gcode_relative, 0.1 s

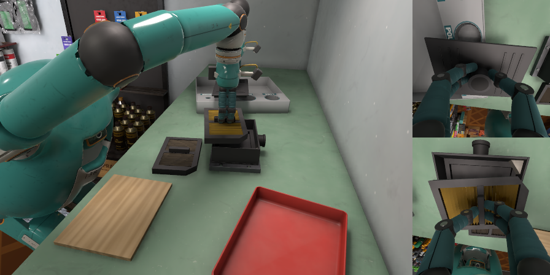R 527 11 114, -1 6 -100, 19 -98 -6, 6, tips 0 -12 145, 12 12 146, -12 11 146. L 527 310 119, 1 0 -100, 9 -100 0, 23, tips 0 20 145, 12 -15 146, -12 -25 146. Base. Camera 587 -649 402, -14 87 -47, 99 17 1

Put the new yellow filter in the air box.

T1 G91 G1 X1.9 Y3.7 Z0.5 A0.1 B-0.1 C-1.8 S0.0
T2 G91 G1 X0.0 Y0.0 Z0.0 A0.0 B0.0 C0.0 S8.3
